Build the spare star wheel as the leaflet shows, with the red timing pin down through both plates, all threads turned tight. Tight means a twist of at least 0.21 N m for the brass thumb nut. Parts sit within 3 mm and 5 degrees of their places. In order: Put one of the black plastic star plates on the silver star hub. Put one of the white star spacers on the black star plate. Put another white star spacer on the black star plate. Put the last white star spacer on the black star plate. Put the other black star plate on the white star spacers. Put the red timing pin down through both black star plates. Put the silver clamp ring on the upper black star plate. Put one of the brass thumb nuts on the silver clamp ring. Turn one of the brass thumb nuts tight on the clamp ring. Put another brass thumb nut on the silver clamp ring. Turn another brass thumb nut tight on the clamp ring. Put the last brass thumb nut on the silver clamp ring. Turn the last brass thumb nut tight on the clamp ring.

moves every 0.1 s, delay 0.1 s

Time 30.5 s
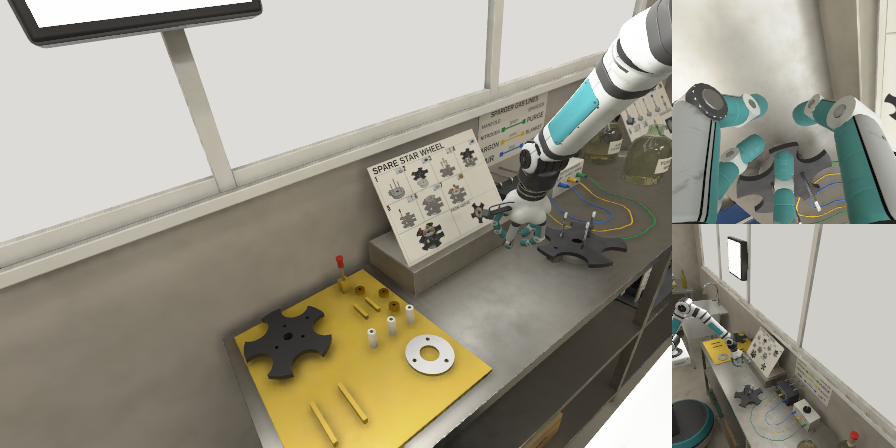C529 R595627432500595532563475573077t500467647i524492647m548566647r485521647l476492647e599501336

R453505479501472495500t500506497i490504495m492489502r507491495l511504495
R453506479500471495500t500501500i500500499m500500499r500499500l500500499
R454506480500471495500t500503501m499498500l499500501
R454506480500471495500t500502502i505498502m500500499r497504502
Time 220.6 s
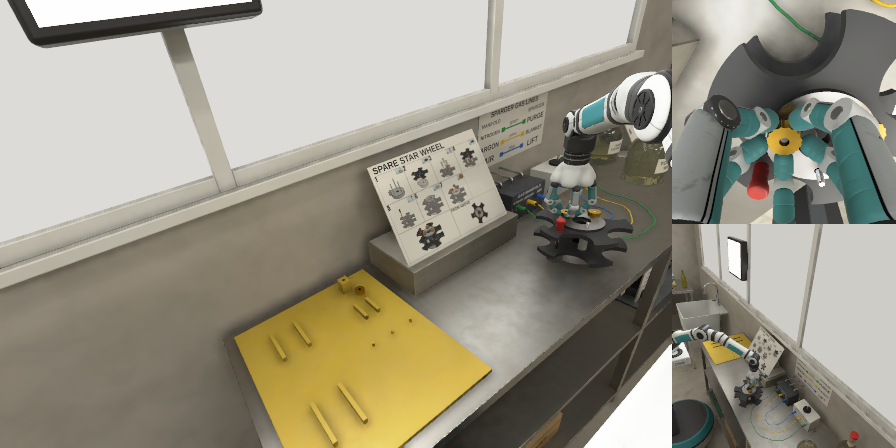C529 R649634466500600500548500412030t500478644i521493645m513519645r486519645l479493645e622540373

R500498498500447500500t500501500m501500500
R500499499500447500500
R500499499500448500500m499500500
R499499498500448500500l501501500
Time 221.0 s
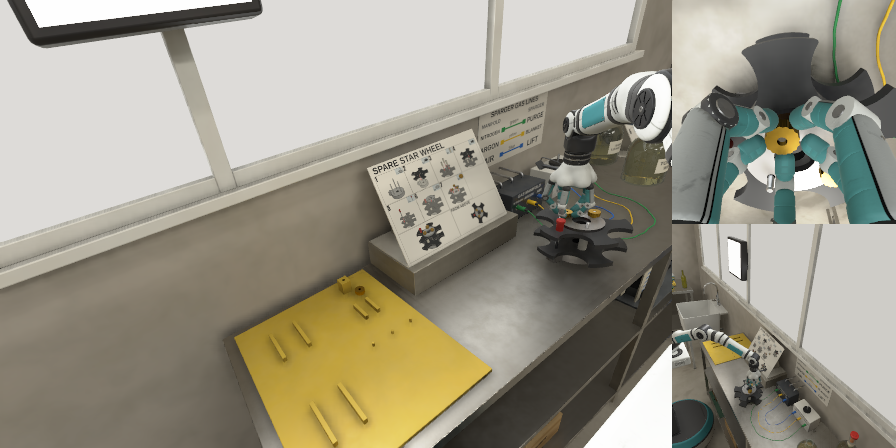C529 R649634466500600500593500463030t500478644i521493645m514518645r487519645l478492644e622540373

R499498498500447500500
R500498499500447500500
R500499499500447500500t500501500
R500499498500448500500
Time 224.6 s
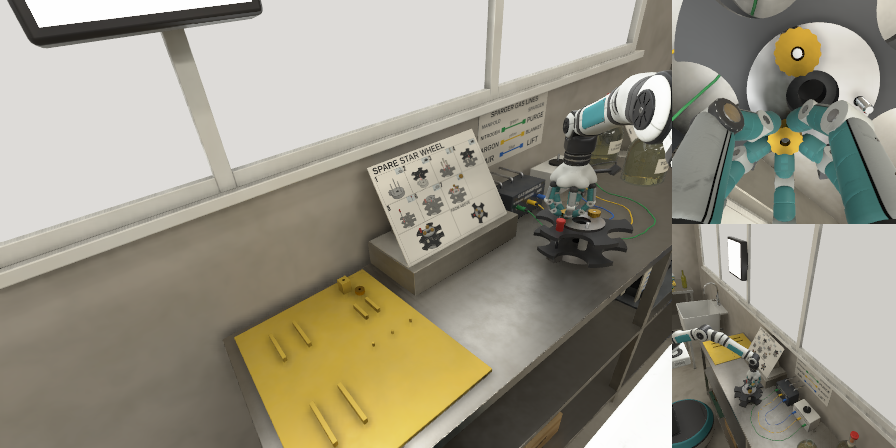C529 R649635465500600499404500471023t500482644i518493645m512516645r489516645l483494644e622540373

R499497500501553500500t500523485i467512473m480473476r520472475l531510476
R499497500500553500500t500523484i466512472m480472475r520472474l531511475
R499497500500552500500
R500496500500552500500
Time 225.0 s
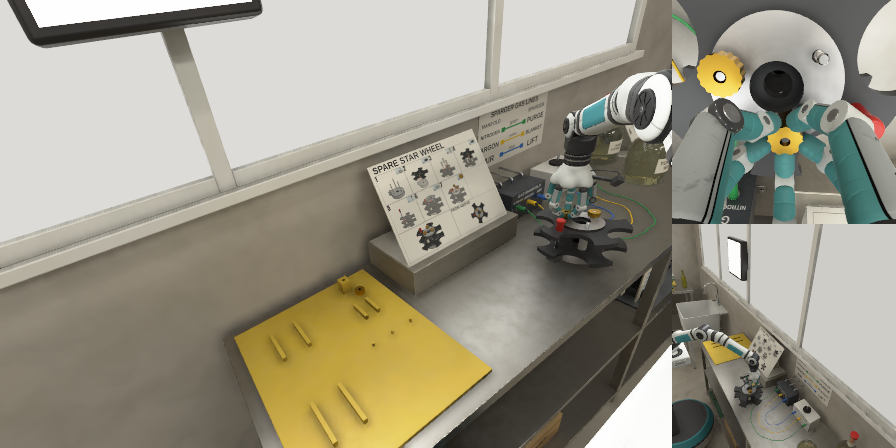C529 R649635465500600499412500548022t500482644i517493645m512516644r489516644l483494644e622540373

R500496500500553499500
R499496500501553499500
R499496500501553500500
R500496501501553500500
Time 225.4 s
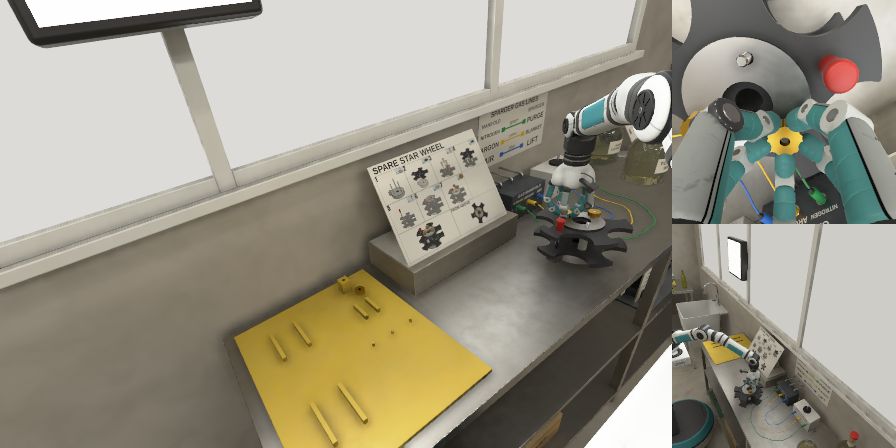C529 R649635465500600499462501593022t500482644i517493645m512515644r489516644l483494644e622540373

R500496501500553500500
R500496501500552499500
R500496501501552499500t500524484i466514471m479474475r519472475l532510474
R500496501501553499500
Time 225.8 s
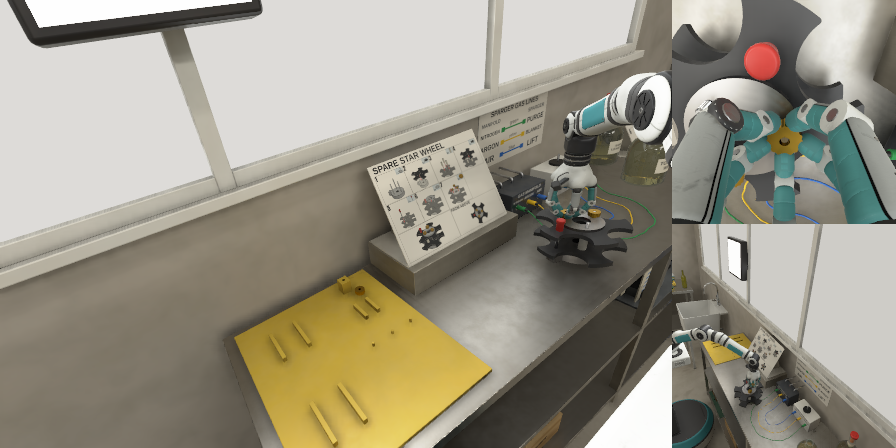C529 R649635465500600499539501592022t500482645i517492645m512515644r489515644l483494644e622541373

R500496501501553500500
R500496501501553500500
R501496500501553500500i466511473m483472476r523474475l532513474
R501496500500553499500
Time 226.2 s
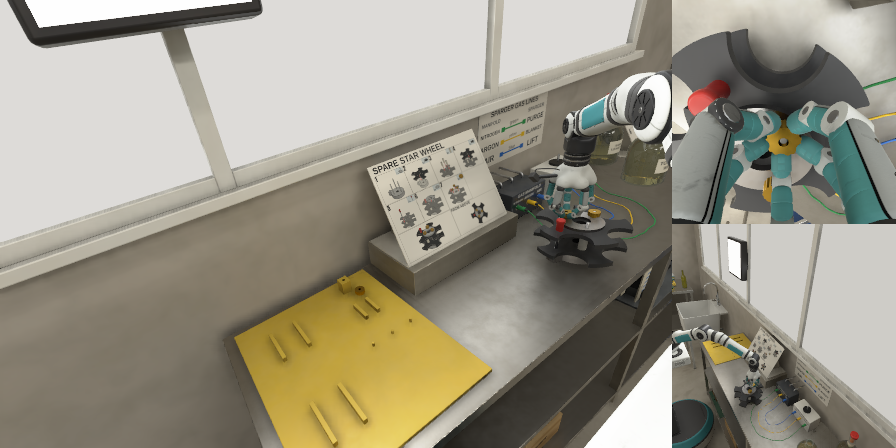C529 R649635465500600499593501537022t500482644i517495645m509516644r486514645l483492644e622540373

R501496500500553499500
R500496500501552500500i467510473m484472477r523475475l531514474
R500496500501552500500
R501496500500553499500
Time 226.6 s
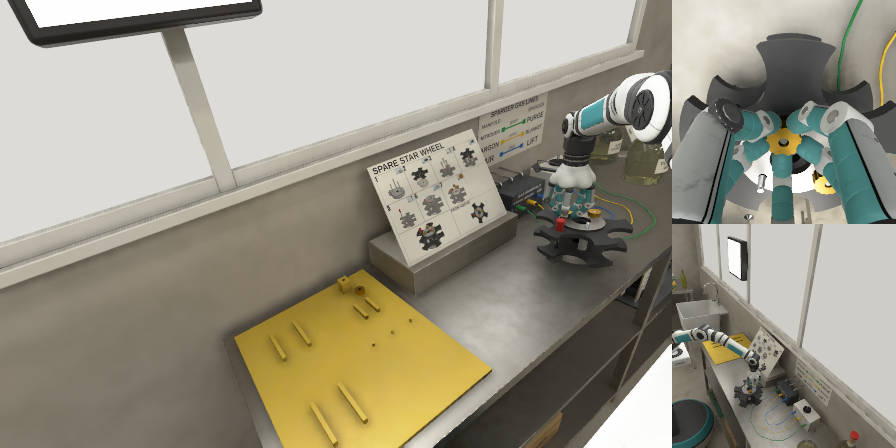C529 R649635465500600499592500460022t500482644i517494645m510516644r487515645l482493644e622540373

R501496500500553499500t500522485i467509474m484472477l531512475
R500496499501553500500
R500496499501553500500
R500496500500549500500
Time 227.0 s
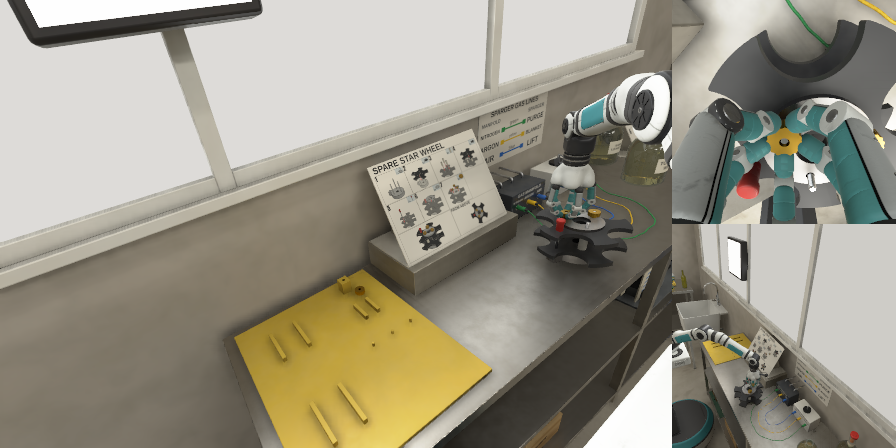C529 R649635465500600500527500404022t500482644i517492645m512515644r489516645l482495644e622540373

R500496500500531499500i468511474m482474477r520473476l531510476
hold
hold
hold
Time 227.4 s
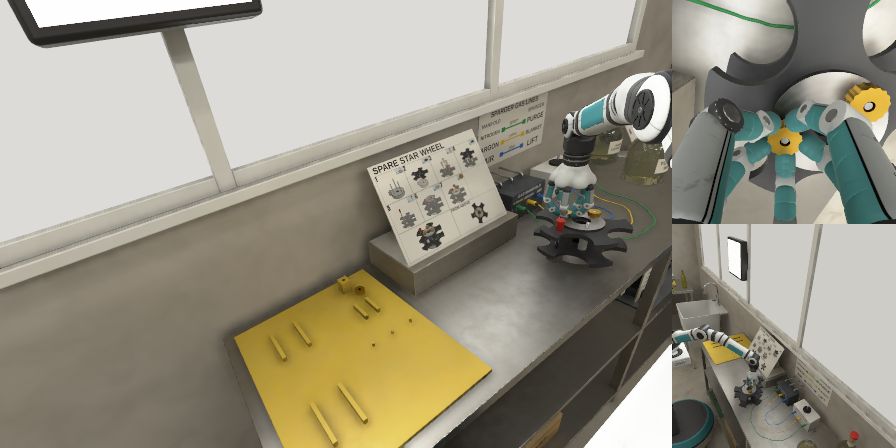C529 R649635466500600499490499401022t500482644i517492645m512515645r490517645l482495644e622540373

R500496499501498500500t500512494i482506489m490485490r511485490l517505490
R500496499501497500500t500499500i499500500m500499500r501500500l501500500
R500496499500495500500i500499500m501500500r500501500l499500500
R501497499500491500500i500500499
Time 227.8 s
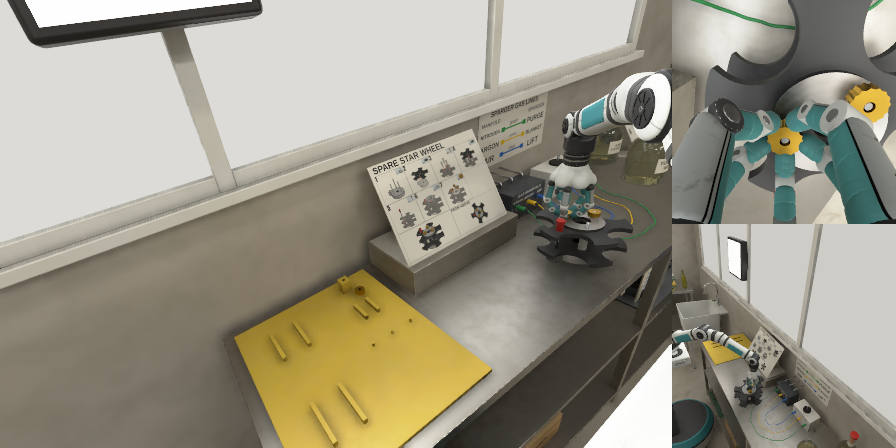C529 R649635466500600500491500400024t500481645i518493645m512516645r489517646l482494645e622540373

R500497499500478500500t500500499i500500499m500500499r500500499l500501499
R500498499500465500500t500499499i500500499m500500499r500500499l500500499
R500498499500455500500t500497500i502499500m501501499r500501499l498500499
R500499498500450501500m502501499
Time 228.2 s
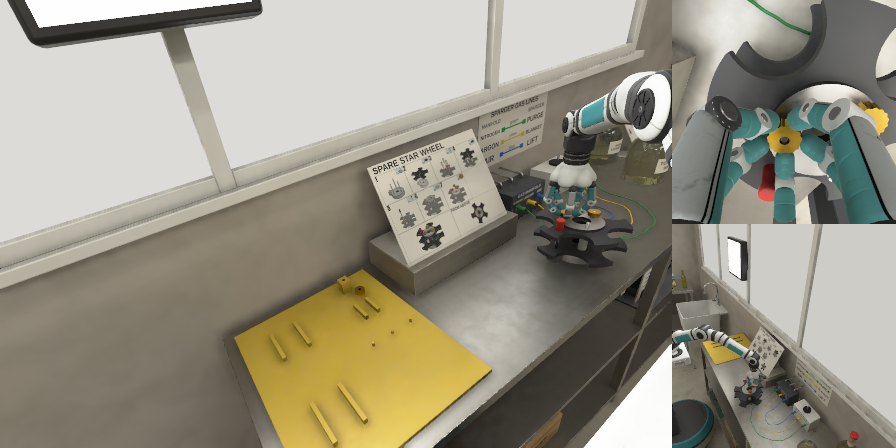C529 R649634466500600500531499405028t500480644i519492645m513518645r487519646l480494645e622540373

R500499498500448501500t500499500r501501499
R500499499500447500500m501500500
R500499499501447500500m500500501
R499499498501447500500
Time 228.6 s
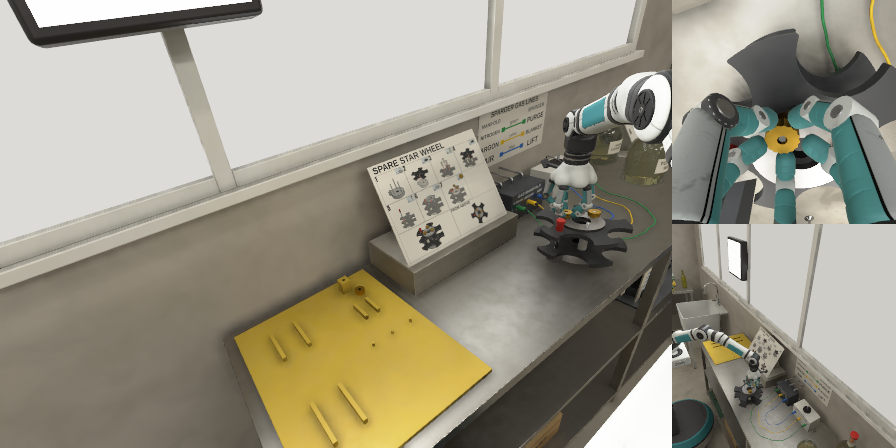C529 R649634466500600500589500454030t500478644i520491645m515518644r487520645l477493645e622540373

R500498498500448500500l501501500
R500498499500448500500
R500499499500447500500
R500499498500447500500
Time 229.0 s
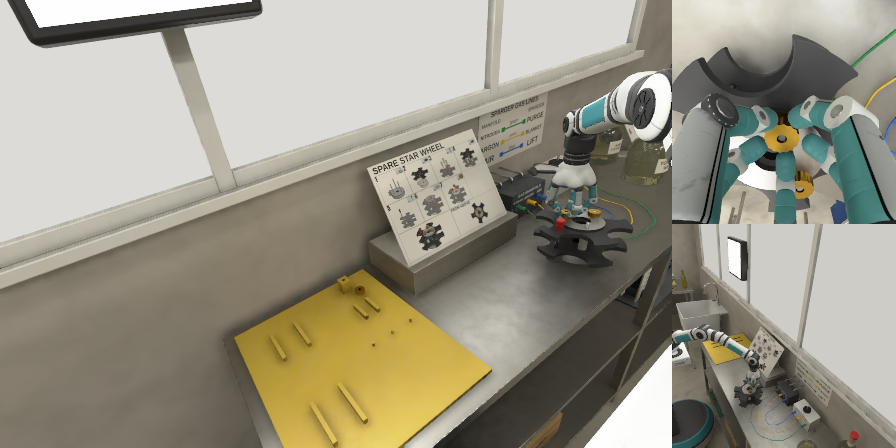C529 R649634466500600500598500521031t500478644i521491645m515518645r487520645l477493645e622540373

R500498498500447500500
R500498498500447500500t500501500
R500499499500447500500
R500499499500448500500
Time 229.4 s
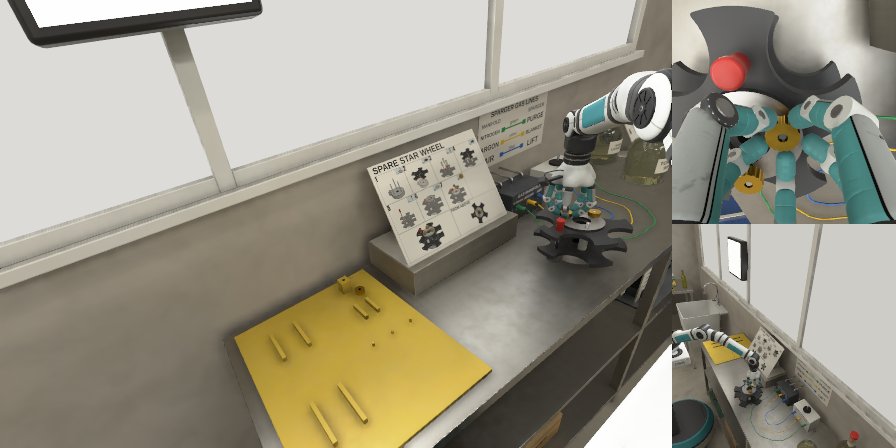C529 R649634466500600500545500589031t500478645i521491645m515518645r487520645l478494645e622540372

R500499499500448500500
R500498499500447500500
R500498499500447500500
R500498498500447500500
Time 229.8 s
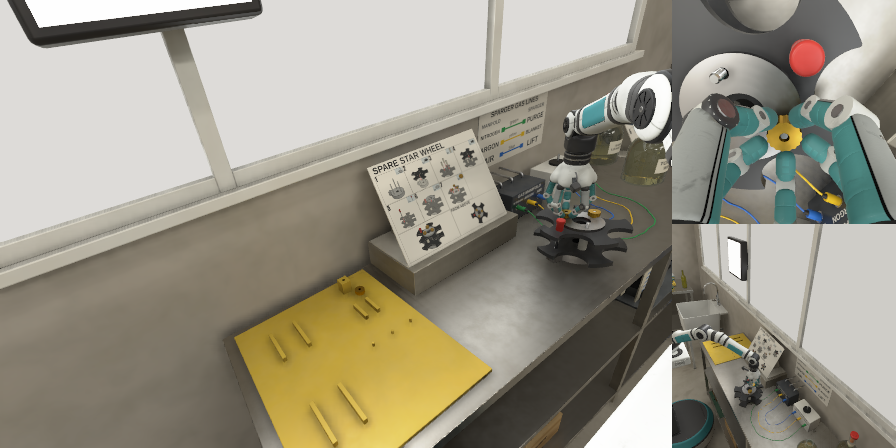C529 R649634466500600500468500595031t500478645i522491646m515518645r487520645l478494645e622540373

R500499498500447500500t500502499i498500499
R499499499500448500500t500501499
R499499499500448500500
R500498499500447500500t500499501
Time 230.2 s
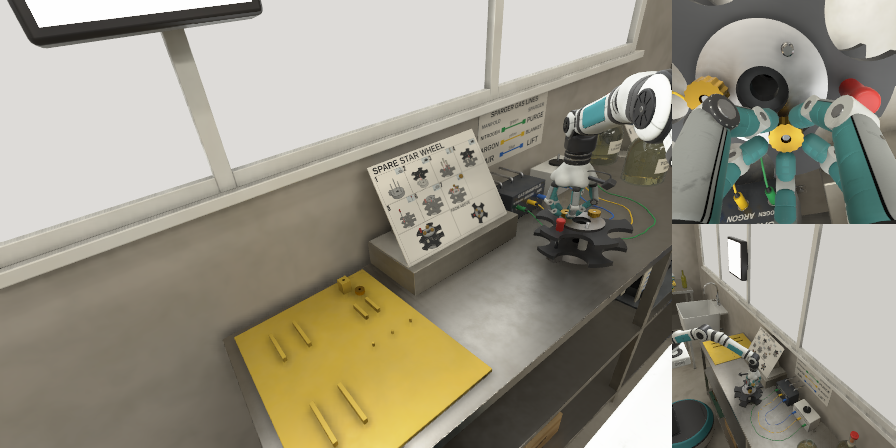C529 R649634466500600499411500545030t500479644i521491645m515518645r487520645l478494645e622540373

R500498499500447500500t500499501
R500499498501447500500
R499499498501447501500
R500498498500448500500
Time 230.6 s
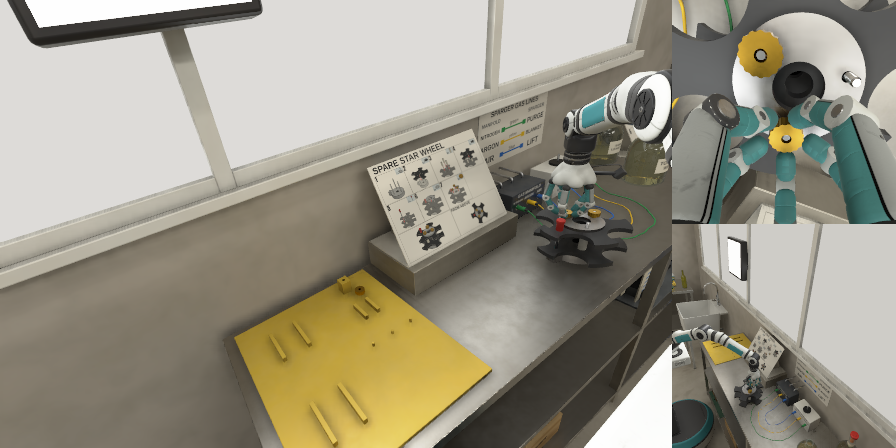C529 R650634466500600500403500477031t500478645i520491645m515519645r487520645l478494645e622540372

R500498499500448500500t500498501i503500501m500501500r498501501l499499501
R499499499500451500500t500497501i504500501l498499501
R500499498500469500500m500502501
R500499498500489500500t500498501i503500501m501502501r498501501l498499501
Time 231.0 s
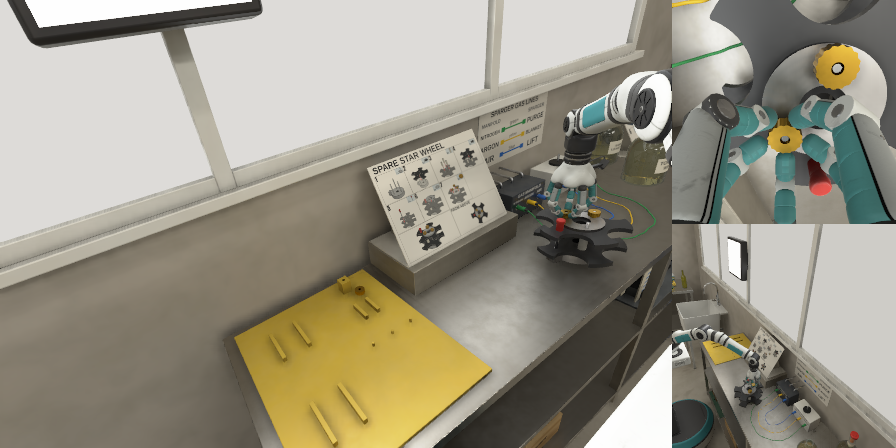C529 R650634466500600500446500416032t500476646i522491645m515519645r486521645l477493645e622540373

R500498499t500498501i502500501m501502501l498499501
hold
Rt500501500i500501500m499499500r500499500l500500501
R499499498500501500500t500505500i496502500m497497500r502497500l504501500
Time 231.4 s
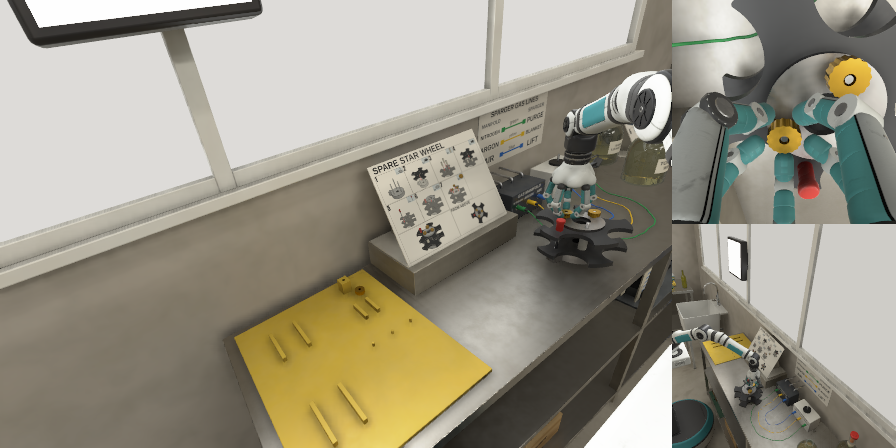C529 R650634466500600499454499411036t500474647i525491646m516521646r485521646l475493646e622540373

R499499498500503500500
R500499499501505500500t500505500i496502500m497496500r502497500l505501500
R500499499501508500500t500505500i495502500m497496500r503497500l505501500
R500498499500517500500m497496500r503497500
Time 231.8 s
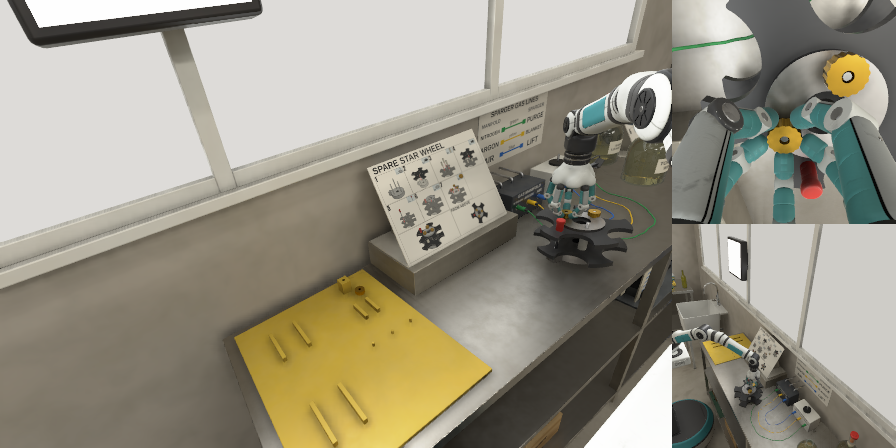C529 R650634466500600500449500414028t500479647i521493646m513518647r486519646l479494647e622540373

R500498499500528500500t500502499i497501498m498497498r502497498l504501498
R500499499500540500500t500508495i489503494m492490493r506490494l512503493
R500499499500548500500t500511493i486504491m489487490r508486491l516504490
R500499499500552500500i485505492m489487491
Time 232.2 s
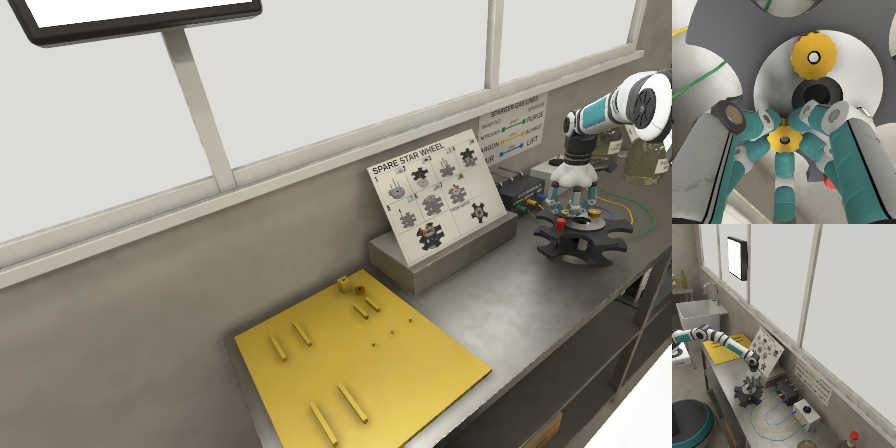C529 R650634465500600500411499455024t500482646i518494646m513516646r488517646l482494646e622540373

R500498499500552499500t500511493i484505490m488485489r509485490l517505490
R500498499500552499500t500513493i482506489m487483488r510484489l518506489
R499498499500552500500i481506489m486483487r511483489l519506489
R500498499500553500500
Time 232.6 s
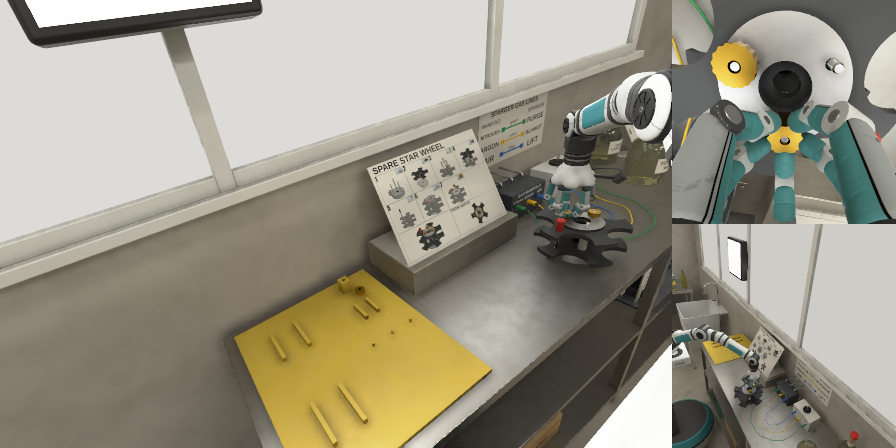C529 R649635465500600499405500531023t500482645i518494645m512516646r489517645l482494645e622540373

R500498500500553500500t500514492
R500498500501552499500
R500498500501552499500
R500498500500552500500
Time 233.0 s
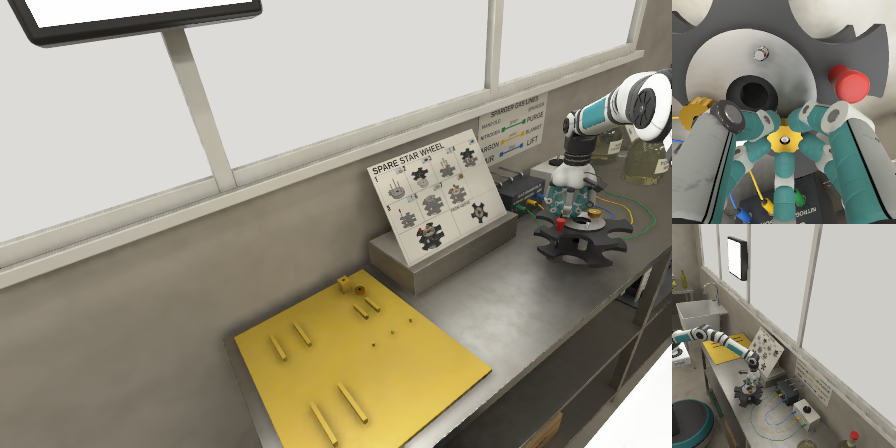C529 R649635465500600500446500584023t500482646i518494645m512516646r489516645l482494645e622540373

R500498500500552500500
R501498500500552500500
R501498500501552500500
R501499500501553499500
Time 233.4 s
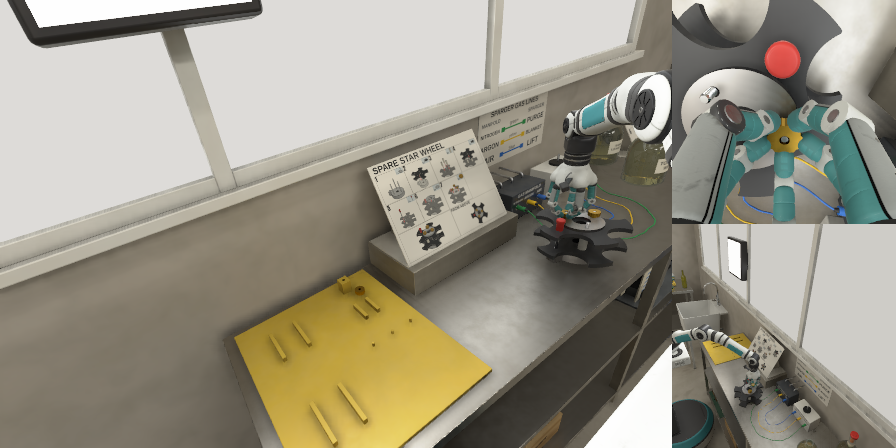C529 R649635465499600499521501598023t500481646i518494645m512515645r489516645l482494646e622540373

R501499500500553499500
R501499500500552500500
R501499500501552500500
R501499500501552499500
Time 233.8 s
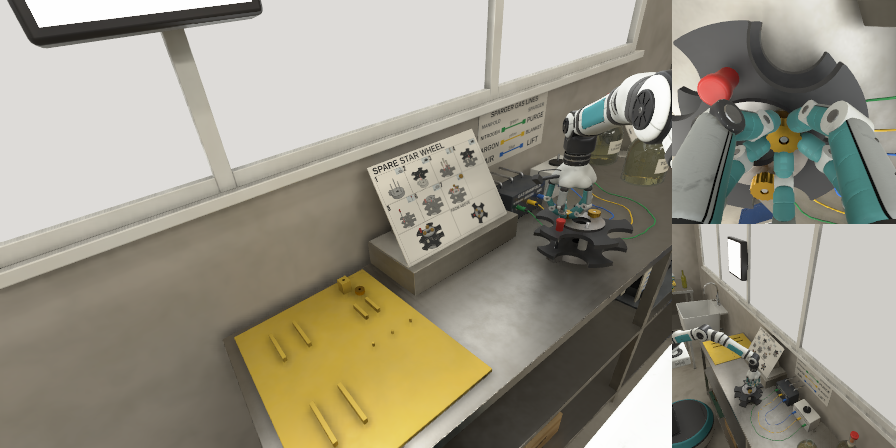C529 R649635465500600499584501554022t500481646i518494645m512515645r488516645l482494646e622540373

R501499499500552499500
R501499499500553500500
R501499499500551500500i482508489m486485489r510484490l520506488
R501499499500542500500
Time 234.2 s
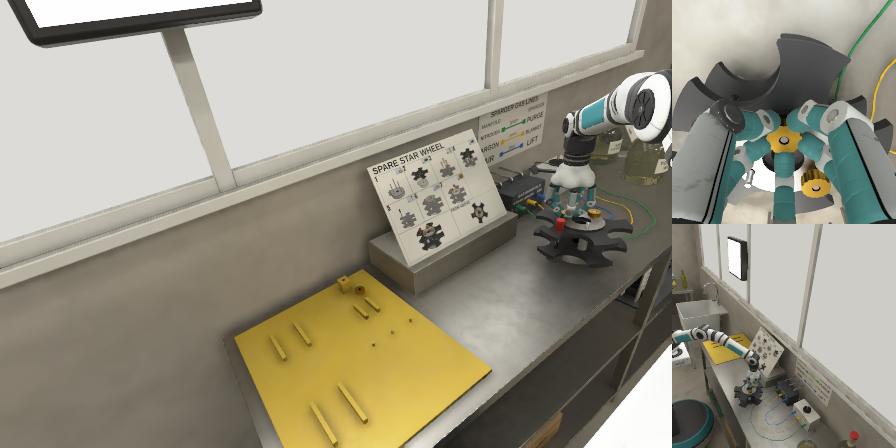C529 R649635465500600499598500480023t500481646i517493645m512515645r489516645l482494646e622540373

R501499499500532499500
R501499499501522499500
R501499499501514500500i483510489m484486488r508483489l520503488
R502499499500510500500
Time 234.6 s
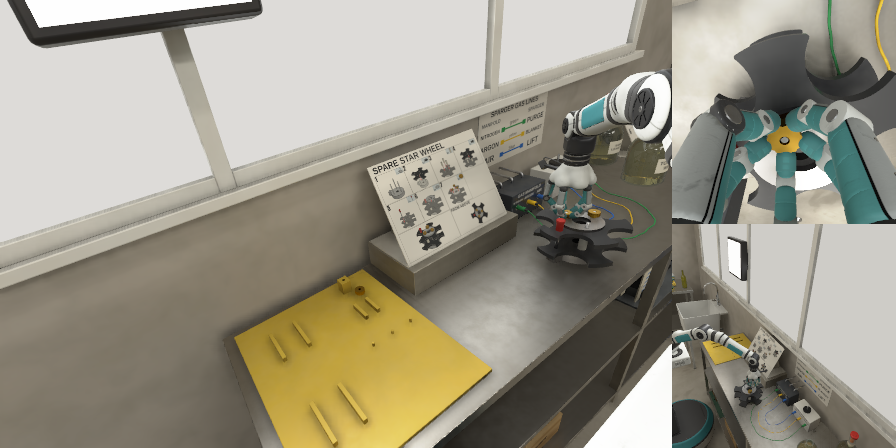C529 R649635465500600500581500441023t500481646i517493645m513515646r490517645l481496646e622540373

R502499499500510500500
R501499499500510500500m483487487r507482489l521502488
R501499499500510500500
R500499499500498500500i483512488m482487487r506481489l521501488
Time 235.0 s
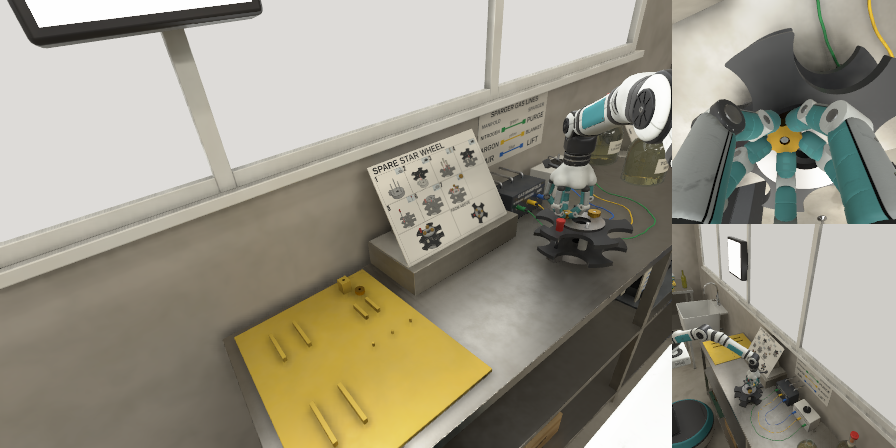C529 R649635465499600500571500429023t500481646i517493645m513515645r490517645l481496646e622540373

hold
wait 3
Rt500510495i488507493m489490492r506487493l515501492
Rt500503498i496502498m496497498r502496498l505500498
Rt500499500i501500500m500501500r499500500l499500500
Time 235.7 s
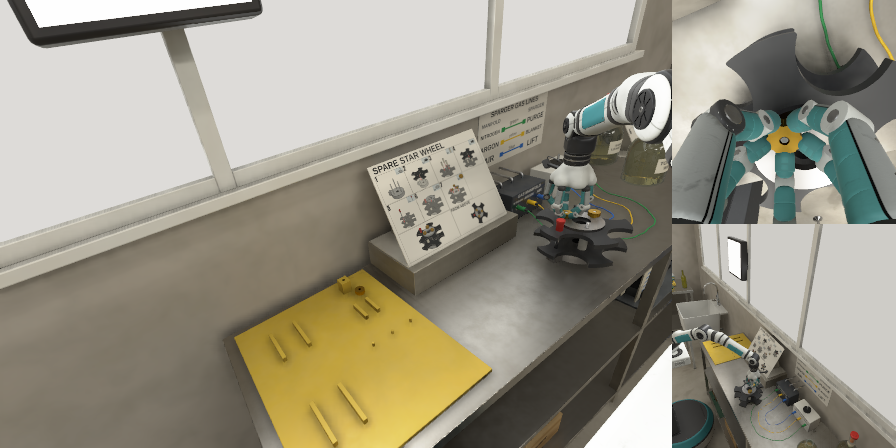C529 R649635465499600500575500434023t500481646i518494645m512515645r489517645l481495646e622540373

Rr499500500
Rt500499500i501500500m500501500r499500500
Rr499500500l500499500
Rt500497500i503500500m502503500r498502500l498498500
Rt500496499i504499499m502504499r497503499l496498499
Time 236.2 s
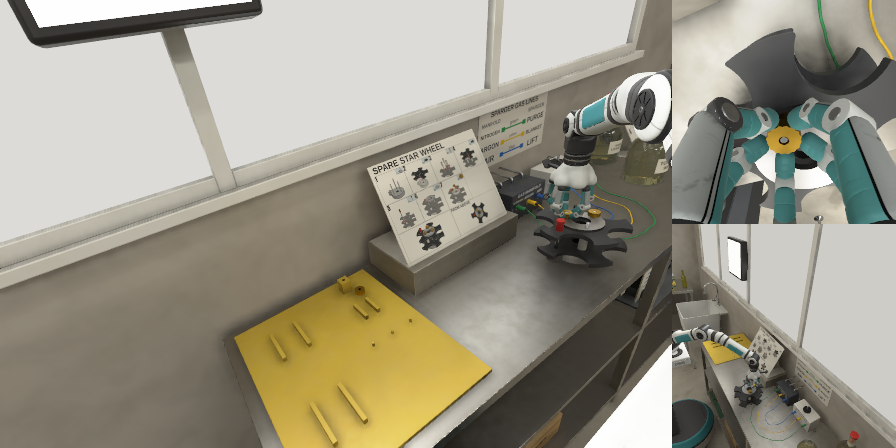C529 R649635465499600500574500433028t500479646i520492646m514517646r487519646l479494646e622540373

Rl496498499
Rt500497500i503499500m501502500r499502500l497499500
Rt500498501i502500501m500501501
Ri502500501m500501501r499500501
Rt500499501i502500501m500501501r499500501
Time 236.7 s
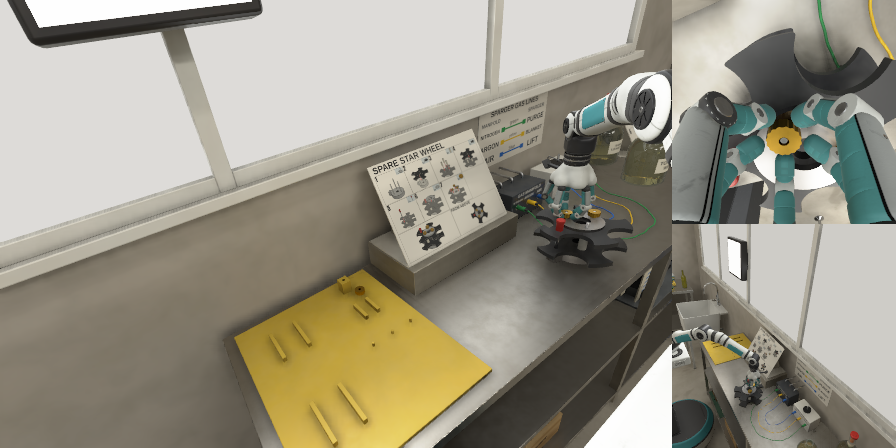C529 R649635465499600500574500433036t500474646i524492646m516521646r485522646l475492646e622540373

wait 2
R500487498m500501500
R497476497501499500500
R487474488504492498500
R475480478506484497500
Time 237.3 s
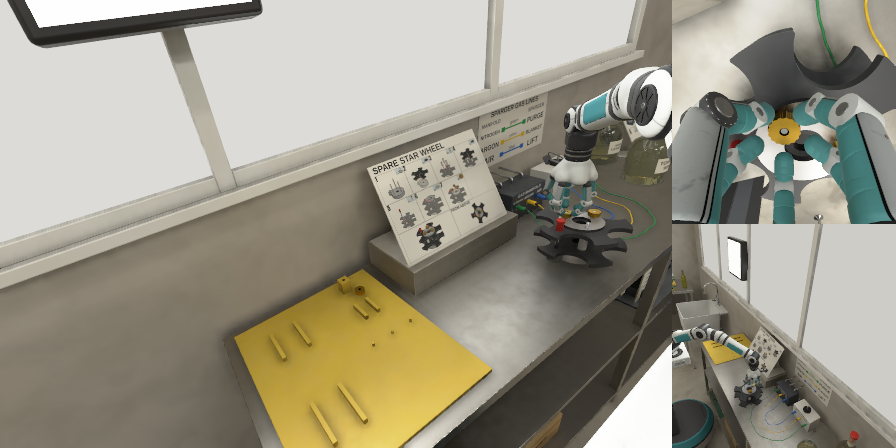C529 R649630465499600500575501434038t500474647i525492646m516522646r484522646l475492646e621537371

R466486471508479496500
R463494468509476496500
R460499467509474496500
R457501468509472496500
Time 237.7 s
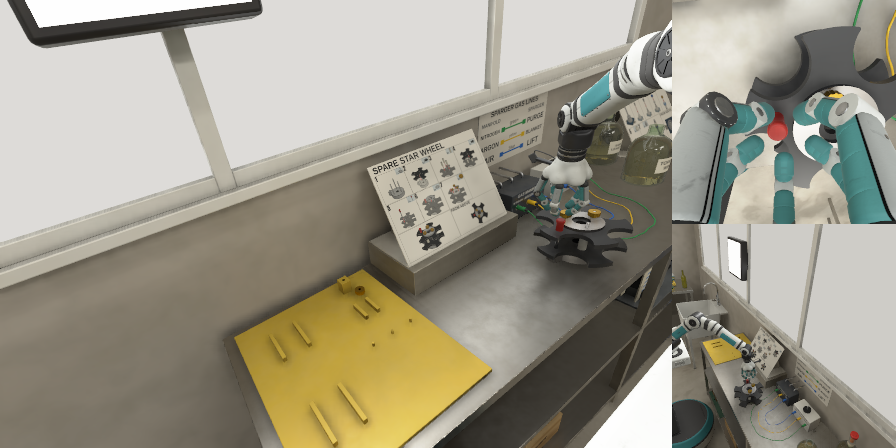C529 R636624455503599512591502458038t500474647i525492646m516522646r484522646l475492646e613517358

R455501470508471495500
R454502473506470494500
R454502476504470494500
R454502479504470494500
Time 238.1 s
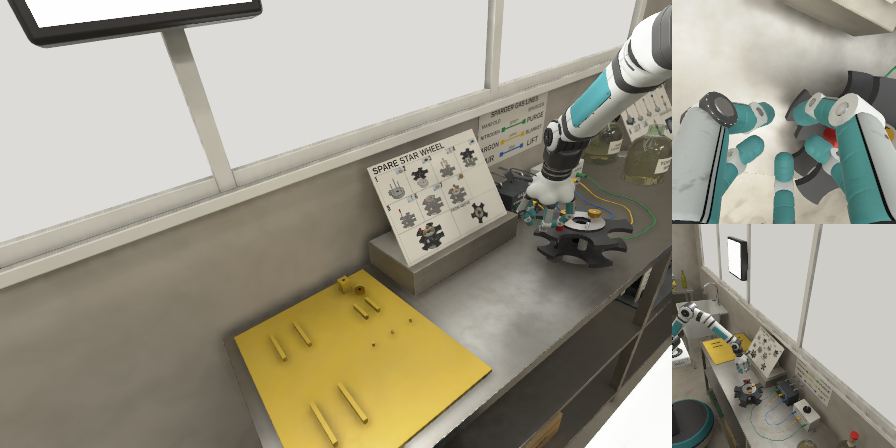C529 R617625443503597526600497501038t500474647i525492646m516522646r484522646l475492646e605506344

R455503482503470494500
R455503483502470494500
R455504485502470494500
R455504486502470494500
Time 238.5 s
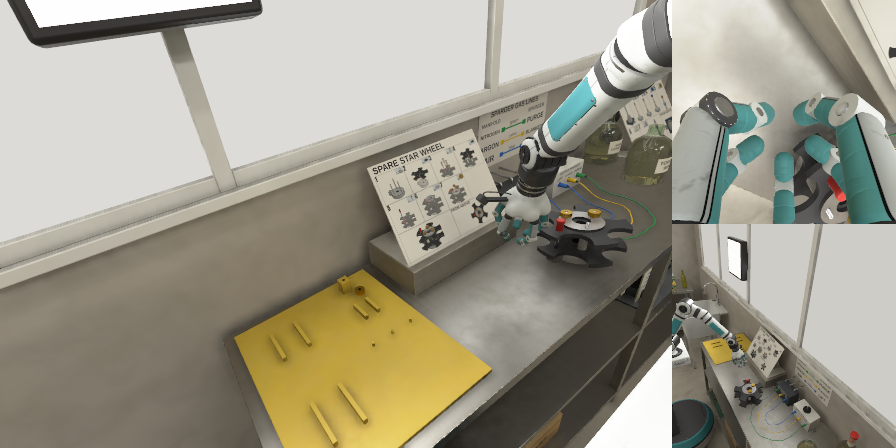C529 R596627435499595531589486544038t500474647i525492646m516522646r484522646l475492646e599502337

R454505488502469493500
R453505489502469493500
R453505490502470494500
R454505492502470494500
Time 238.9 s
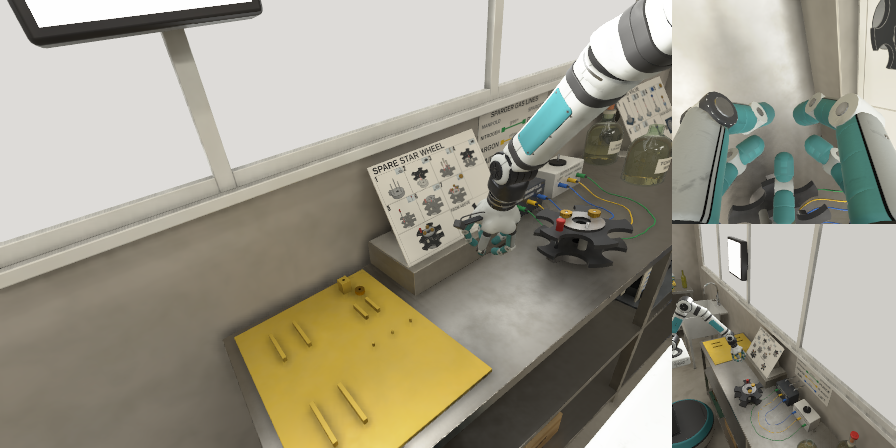C529 R573629429494594533553475581038t500474647i525492646m516522646r484522646l475492646e591501335

R454506493502470494500
R453507494503470494500
R453508496503469494500
R453508497503469494500
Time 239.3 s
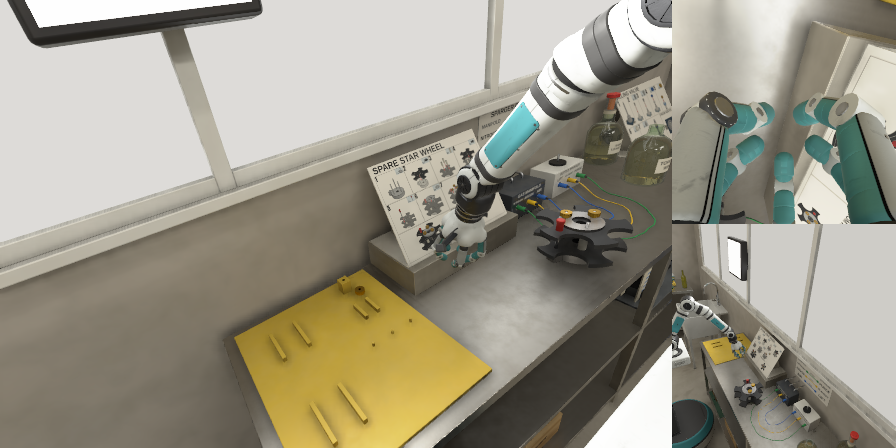C529 R555632427490594533515469594038t500474647i525492646m516522646r484522646l475492646e586503337

R452508500503470494500
R450509502503470494500
R449510505504470494500
R449510507505471494500
